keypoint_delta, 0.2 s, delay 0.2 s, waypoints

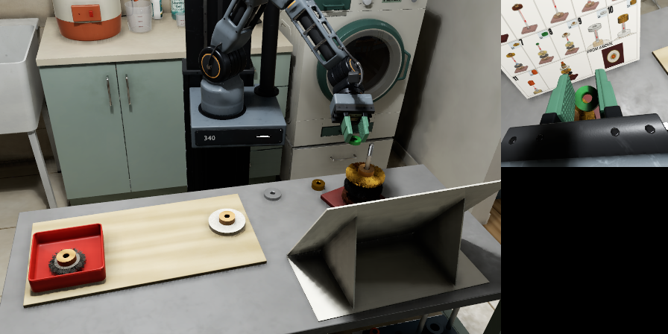R 278 581 1001, 6 43 -90, -100 -1 -7, 29. Camera 814, 2 57 82, 100 -4 0

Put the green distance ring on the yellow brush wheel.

R541503514488499501546500501
